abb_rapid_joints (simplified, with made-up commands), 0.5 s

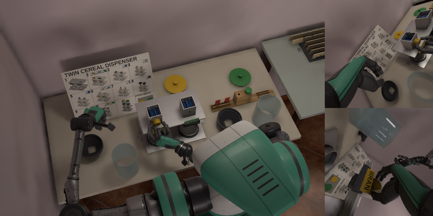R joints 51 19 -98 99 -61 -53 26, 462 135 941, 100 2 3, -2 99 14, 40, tips 15 19 124, 24 73 125, 6 75 125, -10 41 65, -22 39 59. L joints 39 88 -28 109 94 -61 -6, 469 374 1066, 0 1 -100, -91 42 0, 11, tips 15 -34 124, 24 -60 126, 6 -60 125, -10 -40 66, -21 -39 59. Torso joints 302. Base. Camera -319 304 2464, 49 -12 -86, -27 -96 -2
T_ROB_R: MoveAbsJ [51.5,19.2,-97.8,99.4,-61.3,-52.9,25.5], v10, fine, tool0;
T_ROB_R: g_MoveTo 39.9;
T_ROB_R: Set_thumb [15.2,19.1,124.3];
T_ROB_R: Set_index [24.3,73.5,124.8];
T_ROB_R: Set_middle [6.4,74.6,125.1];
T_ROB_R: Set_ring [-9.6,40.7,65.4];
T_ROB_R: Set_little [-21.6,39.3,59.2];
T_ROB_L: MoveAbsJ [39.1,88.3,-27.9,108.9,94.2,-60.7,-5.9], v10, fine, tool0;
T_ROB_L: g_MoveTo 11.4;
T_ROB_L: Set_thumb [15.3,-33.7,124.2];
T_ROB_L: Set_index [23.6,-60.0,125.7];
T_ROB_L: Set_middle [6.2,-60.1,125.3];
T_ROB_L: Set_ring [-9.7,-40.2,65.9];
T_ROB_L: Set_little [-21.0,-38.8,59.3];
Set_torso [301.6];
Set_base [0.0,0.0,0.0];

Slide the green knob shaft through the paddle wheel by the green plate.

T_ROB_R: MoveAbsJ [48.8,22.3,-99.1,109.7,-57.9,-59.0,18.9], v100, fine, tool0;
T_ROB_R: g_MoveTo 44.1;
T_ROB_R: Set_thumb [15.2,16.1,124.3];
T_ROB_R: Set_index [23.3,77.5,124.8];
T_ROB_R: Set_middle [6.4,77.6,125.1];
T_ROB_R: Set_ring [-9.6,39.9,65.7];
T_ROB_R: Set_little [-21.2,39.3,59.0];
T_ROB_L: MoveAbsJ [39.1,88.3,-27.8,109.0,94.2,-60.8,-5.9], v10, fine, tool0;
T_ROB_L: g_MoveTo 12.2;
T_ROB_L: Set_thumb [15.3,-34.0,124.3];
T_ROB_L: Set_middle [6.3,-59.8,125.3];
T_ROB_L: Set_ring [-9.8,-40.1,65.8];
T_ROB_L: Set_little [-20.8,-38.8,59.5];
